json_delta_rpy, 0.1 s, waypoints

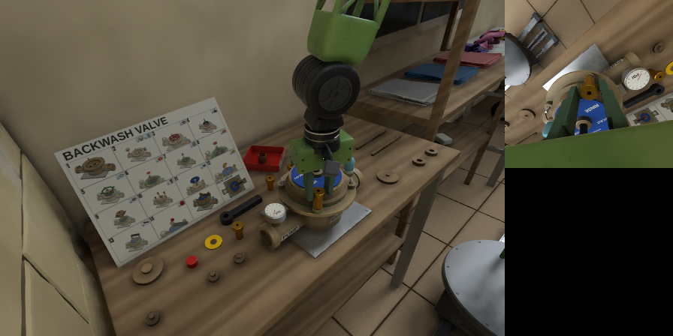R 814 131 136, 0 0 -100, 96 27 0, 34. Base. Camera 911 567 529, 7 -82 -57, -99 -1 -11

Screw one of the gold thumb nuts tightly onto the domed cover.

{"arm": {"position": {"x": 0.3, "y": -0.1, "z": 0.5}, "rotation": {"roll": 0.0, "pitch": 0.0, "yaw": 20.0}, "grip": 0.20}, "base": {"forward": -0.1, "left": -0.2, "turn_left": 0.0}}
